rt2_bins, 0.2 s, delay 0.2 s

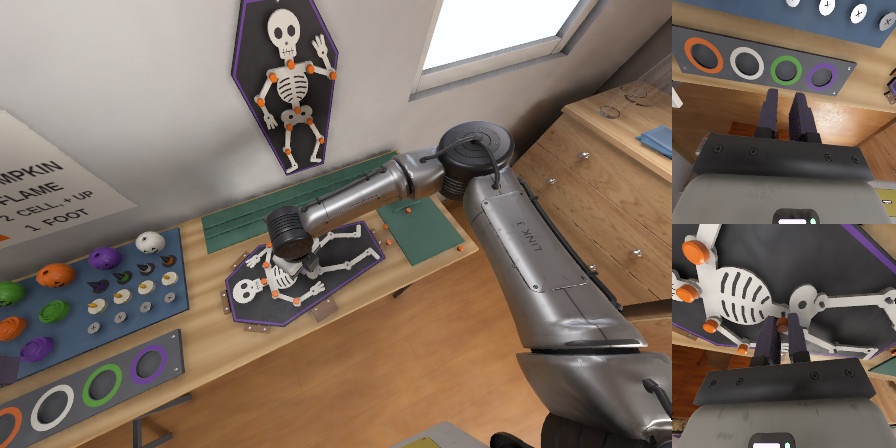R 426 -2 53, 0 0 -100, 56 -83 0, 13. L 358 481 179, 0 0 -100, 9 -100 0, 18. Camera 222 -21 589, 46 -16 -87, -32 -95 0

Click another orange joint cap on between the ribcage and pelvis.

0 128 127 124 126 127 129 254 128 128 128 128 128 128 207
